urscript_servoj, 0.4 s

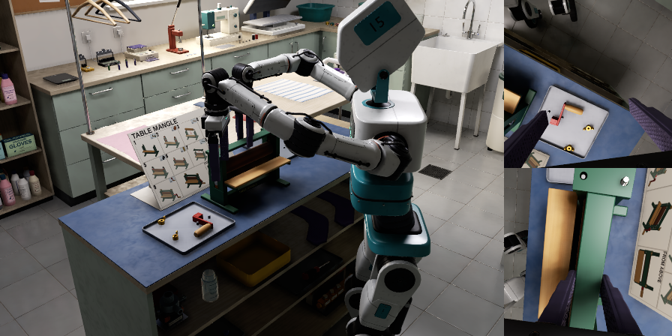R joints 118 20 -106 74 -64 92 -2, 521 -111 211, 0 0 -100, 79 -61 0, 38. L joints 118 33 -96 64 108 -109 33, 538 257 289, 0 0 -100, 0 100 0, 128. Torso joints 396. Base. Camera 258 1543 922, 13 -89 -44, -99 -13 -2
servoj([2.0520, 0.3542, -1.8549, 1.2960, -1.1114, 1.5987, -0.0340]) # right
rq_move(180) # right
servoj([2.0645, 0.5770, -1.6792, 1.1183, 1.8796, -1.8944, 0.5714]) # left
rq_move(0) # left
set_torso([0.396])
set_base([0.000, 0.000, 0.0000])

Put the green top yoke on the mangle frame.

servoj([2.0460, 0.3603, -1.8565, 1.3117, -1.1182, 1.5886, -0.0261]) # right
rq_move(200) # right
servoj([2.0649, 0.5794, -1.6790, 1.1222, 1.8798, -1.8938, 0.5730]) # left
